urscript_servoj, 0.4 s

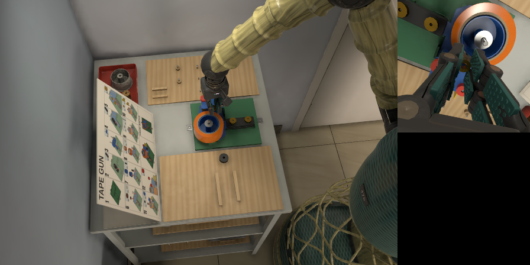R joints 150 2 -18 123 13 -29 51, 593 -377 145, 0 -1 -100, 98 18 0, 13. Torso joints 662. Base. Camera 682 320 1286, -2 -46 -89, -100 7 -1
servoj([2.6236, 0.0406, -0.3143, 2.1381, 0.2340, -0.5088, 0.8918])
rq_move(226)
set_torso([0.662])
set_base([0.000, 0.000, 0.0000])

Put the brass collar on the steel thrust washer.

servoj([2.6150, 0.0125, -0.2768, 2.1157, 0.2581, -0.5252, 0.9201])
rq_move(239)
